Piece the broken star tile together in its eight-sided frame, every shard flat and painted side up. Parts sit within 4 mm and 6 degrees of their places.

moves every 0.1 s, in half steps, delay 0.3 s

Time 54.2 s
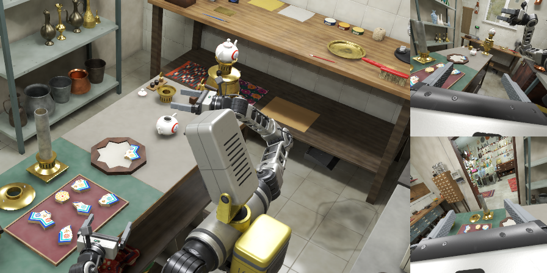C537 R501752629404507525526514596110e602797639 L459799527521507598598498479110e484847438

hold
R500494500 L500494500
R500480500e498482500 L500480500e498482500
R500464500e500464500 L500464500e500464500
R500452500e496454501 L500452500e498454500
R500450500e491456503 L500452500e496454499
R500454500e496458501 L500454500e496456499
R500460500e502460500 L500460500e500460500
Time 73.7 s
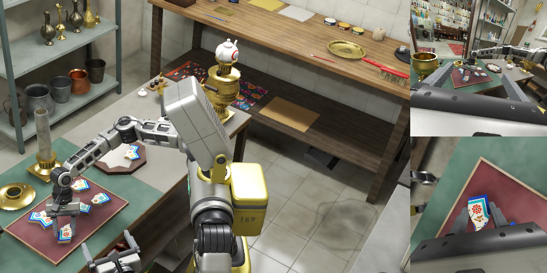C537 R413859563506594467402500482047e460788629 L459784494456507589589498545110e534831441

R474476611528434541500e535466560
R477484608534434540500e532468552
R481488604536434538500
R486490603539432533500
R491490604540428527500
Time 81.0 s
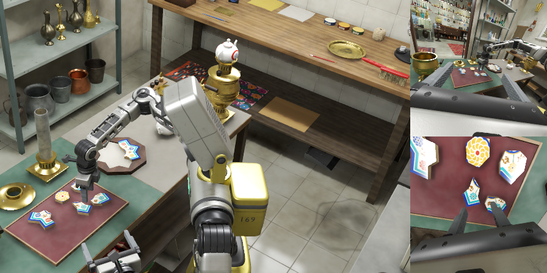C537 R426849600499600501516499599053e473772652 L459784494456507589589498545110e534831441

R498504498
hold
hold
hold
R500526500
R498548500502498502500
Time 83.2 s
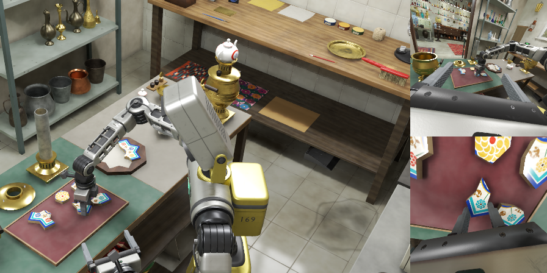C537 R425862597499600500514500599040e469779647 L459784494456507589589498545110e534831441

R502464591501578520500e563484561
R502478591498580524500
R500486587494580525500
R501492585492580525500
R501494581488580524500
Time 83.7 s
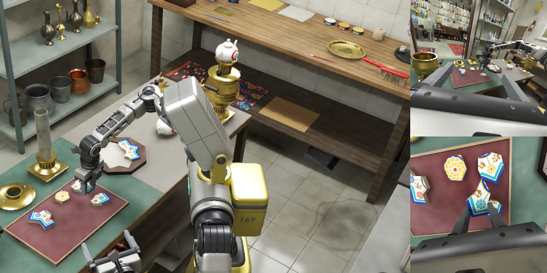C537 R426848612490599504555502584040e480772658 L459784494456507589589498545110e534832441

R502494579486582524500
R503496582483582520500
R505498582481584515500
R505500582480584511500
R507500580479584507500
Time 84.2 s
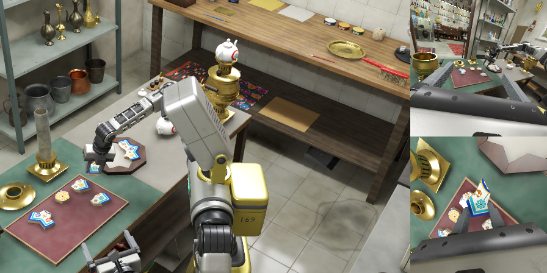C537 R427846634472596510594525523040e498774670 L459784494456507589589498545110e534831441

R508502578475584502500
R508502578474582498500
R510504579473582494500
R512504579475580492500
R511506581478580488500e490494498
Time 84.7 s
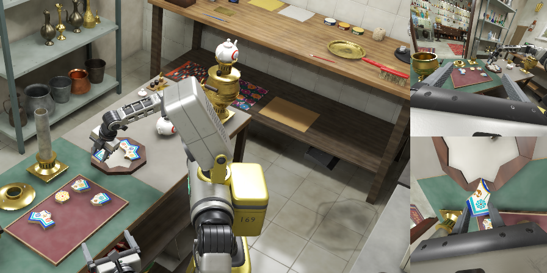C537 R429846656473595513579530446040e509776673 L459784494456507589589498545110e534831441

R511510585478580484500e476494496
R512516589480578483500e465498490
R512522587486570484500e459504487
R508528576494558489500e458506485
R505528558499538494500
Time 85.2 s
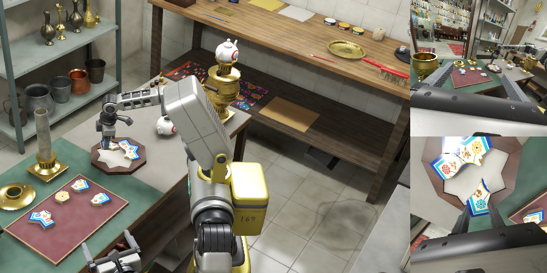C537 R432847678489599505519507402040e508776673 L459784494456507589589498545110e534831441

R504524537501516496500
R503518521
R500512510
R501506506
hold
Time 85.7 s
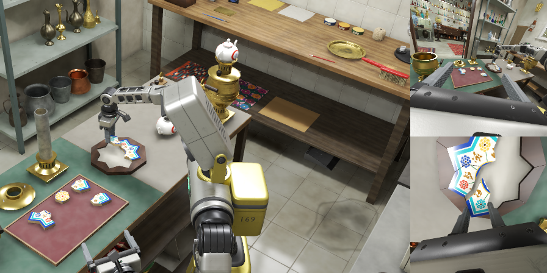C537 R435854695500600500476500403040e498778670 L459784494456507589589498545110e534831441

hold
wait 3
R498506500500502500500
R496512497500504500500
R498512498
R500510500
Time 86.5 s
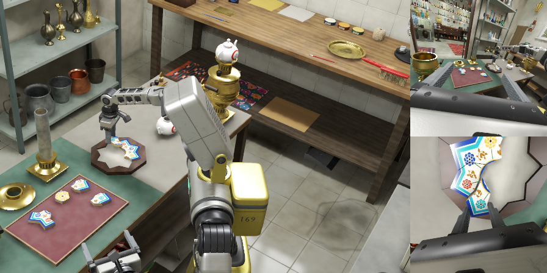C537 R435856697500600500476500403040e497778669 L459784494456507589589498545110e534831441

R500508500
R498508500
R500508500
R502508500
R502508500
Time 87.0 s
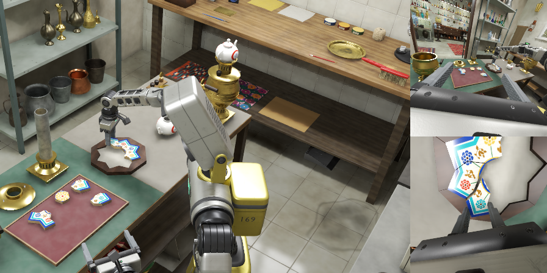C537 R434859697500600500474500403040e496780668 L459784494456507589589498545110e534831441

R502508502
R499508506
R499508508500498500500
R499508506
R498506502
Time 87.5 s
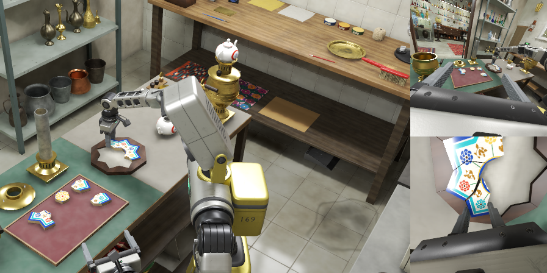C537 R435861697500600500474500403040e495780668 L459784494456507589589498545110e534831441

hold
hold
R498504500500500500510
R498504500500500500505
hold
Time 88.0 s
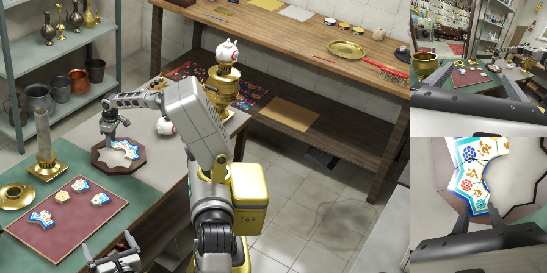C537 R435863698501600500475500403040e494782667 L459784494456507589589498545110e534831441

hold
R500496500
R502474500
R503446496500496500500
R503428470501474504500
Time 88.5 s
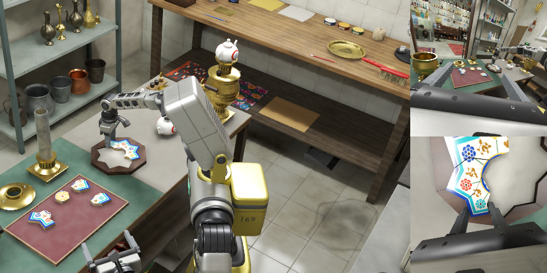C537 R434863698501600500475500403045e493782667 L459784494456507589589498545110e534831441

R501424441505450509538
R501438419510430512500
R499458405516420515500
R498476398522416516500
R500486401524414516500
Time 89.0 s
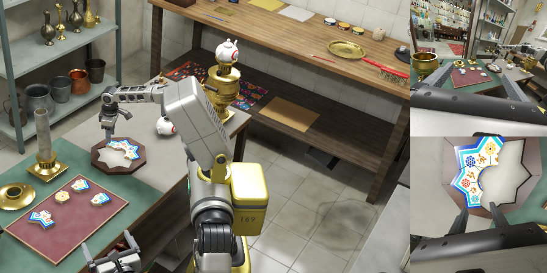C537 R435849692497600501494501400064e503776671 L459784494456507589589498545110e534831441

R499492403527414510500
R501496403527414506500
R502498399526412502500
R504500397523410496500
R505502393525410486500e453490488 Le498500500
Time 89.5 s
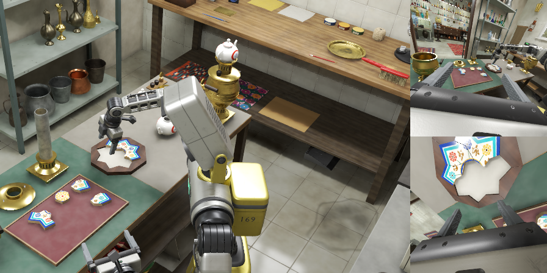C537 R434842666479597514563524426083e515776675 L459784494456507589589498545110e534831441

R505504391526412480500e430484479
R507508390528414474500e412480468
R512518386527416470500
R511524394523426473500
R509532408516442478500
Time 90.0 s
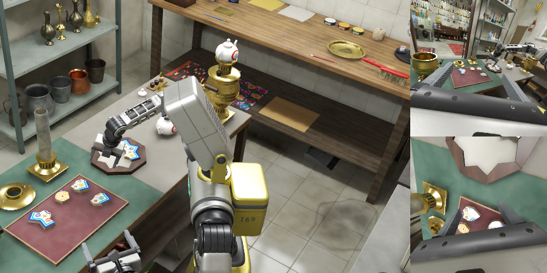C537 R434842639473595515596526504083e505774672 L459784494456507589589498545110e534831441

R506534436508464485500
R502528462501484492500
R501520482
R500512490
R501506496
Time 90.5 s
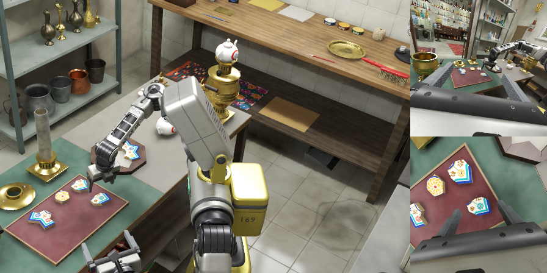C537 R436849613484597520579500561083e482773660 L459784494456507589589498545110e534831441

hold
hold
R500500500
hold
hold
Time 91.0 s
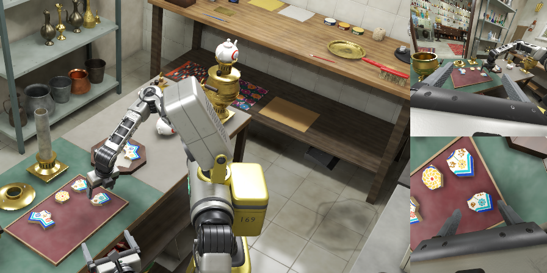C537 R436852610485597519578500562083e480774658 L459784494456507589589498545110e534831441

R502526502
R503548505
R501550504
R500534502
R500522500
R500514500
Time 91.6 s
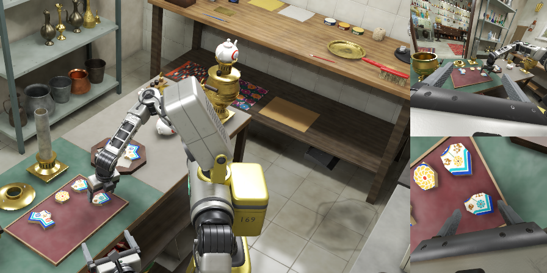C537 R437858611485597519578500562083e479776658 L459784494456507589589498545110e534831441

hold
hold
hold
R500500500500500500460
R500500500500500500460
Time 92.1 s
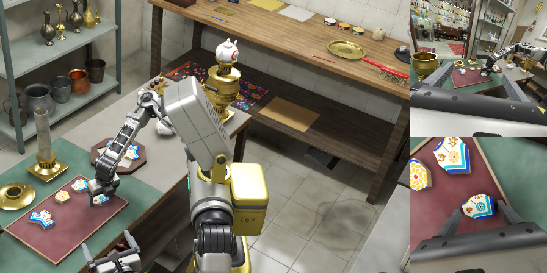C537 R437863611485597519578500562083e478779657 L459784494456507589589498545110e534831441

R500500500500500500460
R500500500500500500490
R500486500500500500490
R500462500500500500490
R503442517497508504500e525472522 Le500498500
R510436550497524508500
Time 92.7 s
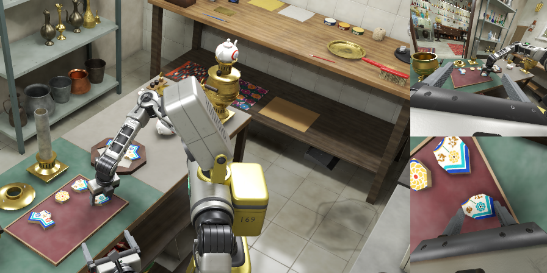C537 R437863611485597519578500562066e478779657 L459784494456507589589498545110e534831441

R515446583492538511500
R519468606488548514500
R524486617486556510500
R527496620488562500500
R527502622493562491500
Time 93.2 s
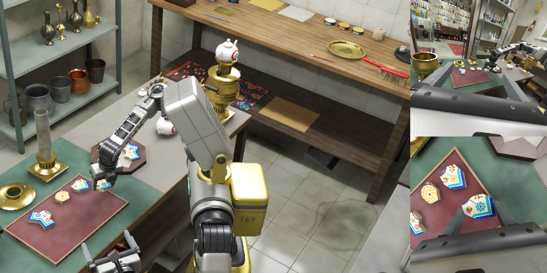C537 R439850621483597518587506549066e490774665 L459784494456507589589498545110e534831441

R529508624503560482500
R529516612507552483500
R523522587508540487500
R515526561509524493500
R508524536507512497500
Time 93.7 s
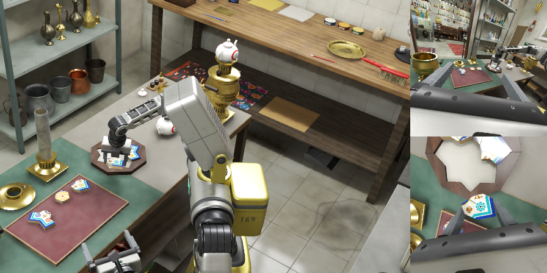C537 R446849653495598518600506496066e512776674 L459784494456507589589498545110e534831441

R503518519
R501512508
hold
R500502500
hold
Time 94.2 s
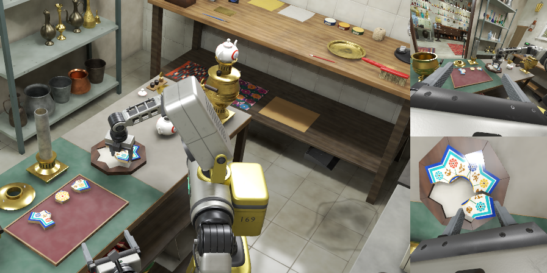C537 R450855668505597523597501475066e513777674 L459784494456507589589498545110e534831441

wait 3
R500506498
R500512498
R500514500
R500510500
R500508500
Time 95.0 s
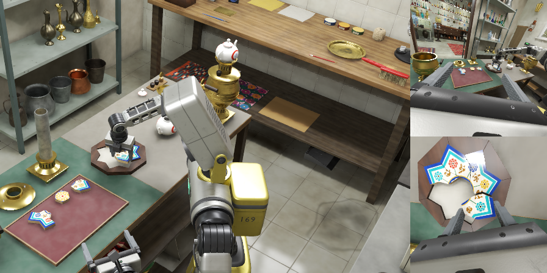C537 R451856668505597523597501475066e512777674 L459784494456507589589498545110e534831441

R500508500
R502508502
R501508504500498498500
R501508504
R500508500500500500500
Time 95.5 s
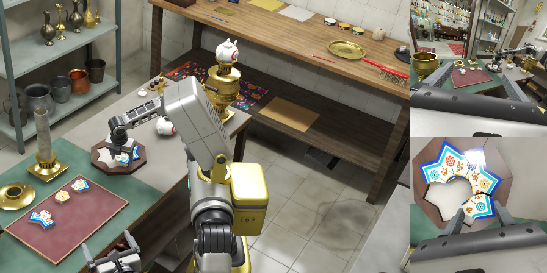C537 R451859668505597523597501475066e511778674 L459784494456507589589498545110e534831441

R500508498
R503508496
R502506498
R500506498
hold
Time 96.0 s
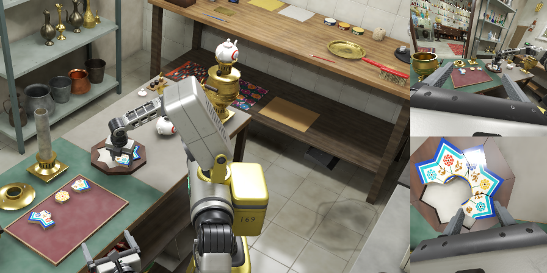C537 R451861669506597524597500476066e510778674 L459784494456507589589498545110e534831441

hold
hold
R500504498500500500510
R500504498500500500505
hold
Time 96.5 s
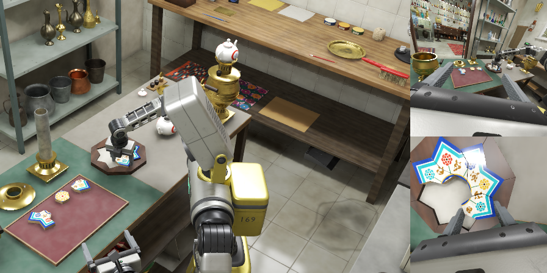C537 R451862669506597524597500476066e510778674 L459784494456507589589498545110e534831441

hold
R500488502
R500462502
R488438486498494502500
R468424456495480505500
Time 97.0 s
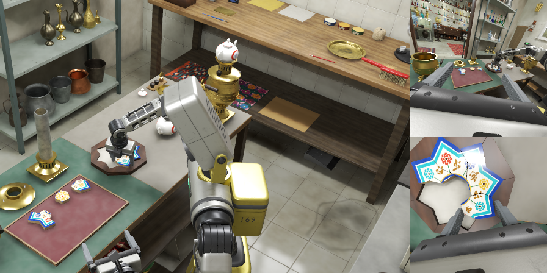C537 R451862668507597524597499476071e510778673 L459784494456507589589498545110e534831441

R447430429494466513503
R430448408492458523500e473484494 Le500500500
R421468396492452527500
R418480394496448528500
R420490390498444524500
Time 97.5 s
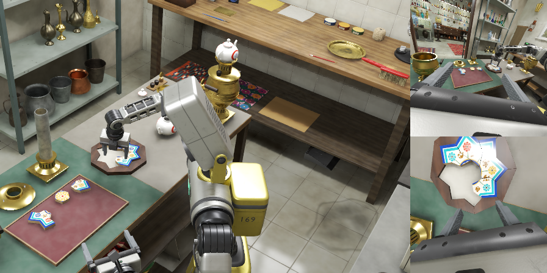C537 R443846658495598520600506493074e511776674 L459784494456507589589498545110e534831441

R422494390501444516500
R424498391505444509500
R424500391508446503500e406486440
R428502391512448498500
R430502396517450493500
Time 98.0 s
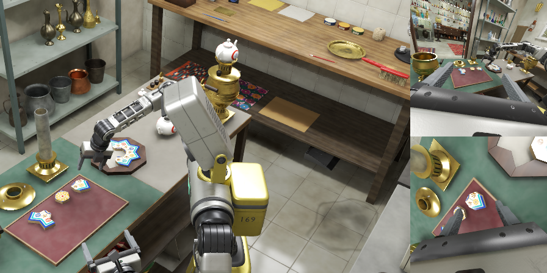C537 R421842629469595509588525541074e496773668 L459784494456507589589498545110e534831441

R432510396520454487500
R432516396521458483500
R438522405519464485500
R450530421514474488500
R462530445507484493500
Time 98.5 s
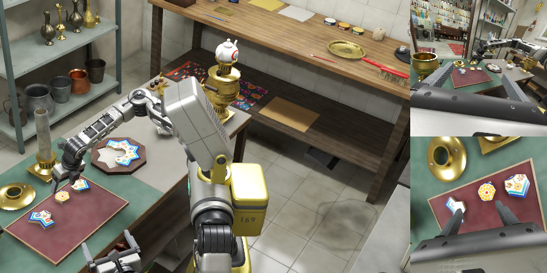C537 R401844601472596508561511579074e470771647 L459784494456507589589498545110e534832441

R477526468
R486520484500498500500
R493514493
R497508495
hold
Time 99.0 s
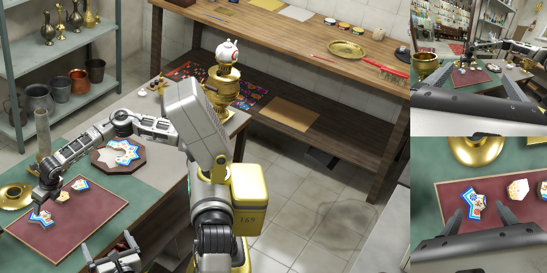C537 R390851585479597512547499589074e456777622 L459784494456507589589498545110e534832441

hold
hold
R498524500500498500500e501504494
R494546497498496500500
R497548495
R498536498
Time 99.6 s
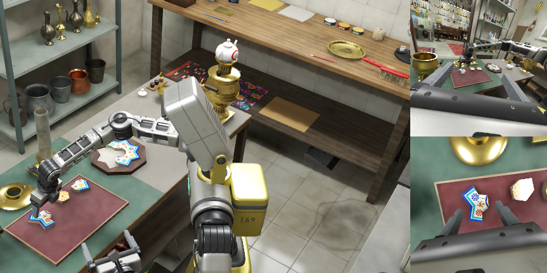C537 R390852584479597512546499589074e456779620 L459784494456507589589498545110e534832441

R500522500
R500512500
R500506500
hold
hold
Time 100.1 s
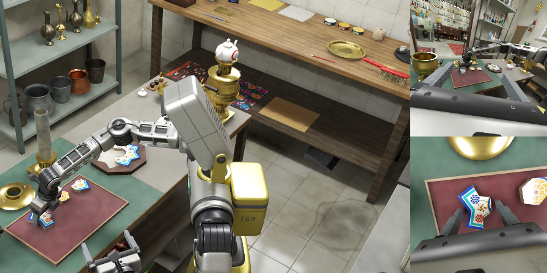C537 R389862584479597511545500589074e456784618 L459784494456507589589498545110e534831441

hold
R500498498500500500460
R500498500500500500460
R500500500500500500460
R500500500500500502490
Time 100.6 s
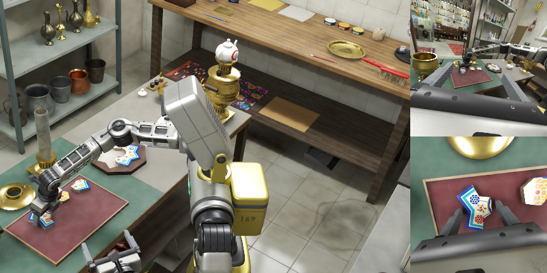C537 R389863584479597511545500589072e456784617 L459784494456507589589498545110e534831441

R500486500500500502490
R500460500500500500490
R507440517500500502500
R525434548499502504500
R538444581495504507500e538452605 Le500500498
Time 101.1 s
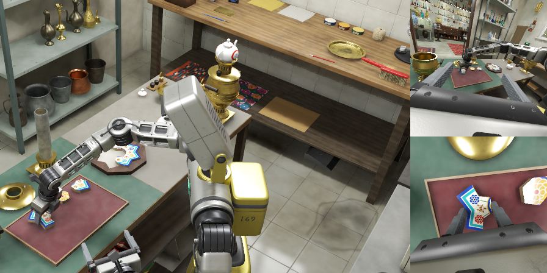C537 R389861584478597511545500589057e456784618 L459784494456507589589498545110e534831441

R547460599492504513500
R552476606490504515500
R554486608490506515500
R555492610494506509500
R557496612501508504500
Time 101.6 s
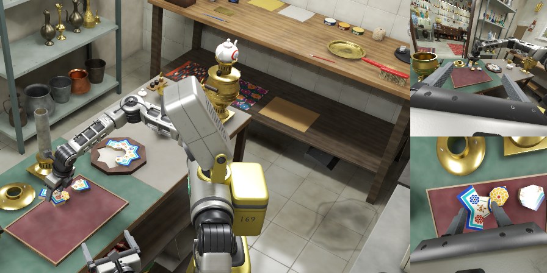C537 R398847601470595508546507588057e464773639 L459784494456507589590498545110e534831441

R557500614504510499500
R559502615507510497500
R559502615507508495500
R559504613507508493500
R559510611504508488500
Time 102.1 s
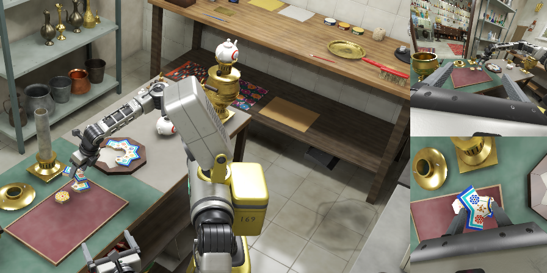C537 R413845631466594508552512585057e487773664 L459784494456507589589498545110e534831441

R559518611500508486500
R553526600500508486500
R544530580500506488500
R530530553501502492500
R517526533
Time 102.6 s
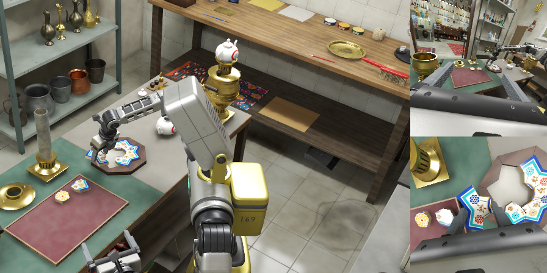C537 R430848661475596513559504581057e508776673 L459784494456507589589498545110e534831441

R509518518500500498500
R505510509
R502506502
R500502500502500500500
R500500500
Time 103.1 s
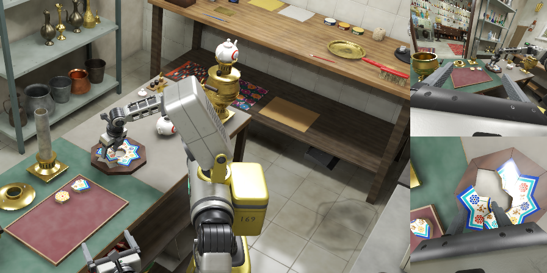C537 R436855672480597514560501580057e514777674 L459784494456507589589498545110e534831441

hold
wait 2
R500504500500502500500
R500508500500504500500
R500510500
R500508500
